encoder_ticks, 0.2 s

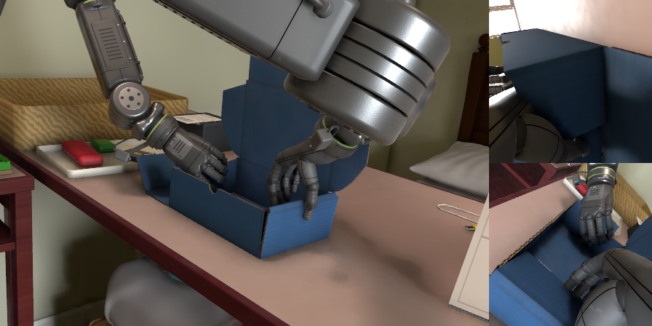R joints 61 35 -78 77 102 -59 -65, 520 -96 861, 0 1 -100, -7 100 1, 49, tips 13 6 104, 18 68 105, 4 68 105, -10 67 102, -23 68 92. L joints 90 31 -146 103 138 34 -111, 525 106 834, 81 2 -59, 5 99 11, 0, tips 17 -35 105, 24 -45 105, 4 -43 103, -10 -40 101, -23 -41 92. Torso joints 762. Base. Camera -1 -614 1124, 61 74 -27, 79 -61 10
2745,2446,1158,2927,3212,1373,1314,49,13,6,104,18,68,105,4,68,105,-10,67,102,-23,68,92,3073,2406,390,3218,3618,2433,781,0,17,-35,105,24,-45,105,4,-43,103,-10,-40,101,-23,-41,92,762,0,0,2048

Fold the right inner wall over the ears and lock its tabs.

2752,2439,1151,2925,3202,1369,1325,28,14,24,102,18,60,104,4,64,104,-10,63,102,-23,65,92,3055,2410,397,3205,3586,2437,787,0,17,-67,87,16,-31,98,4,-38,101,-9,-38,100,-23,-41,92,762,0,0,2048
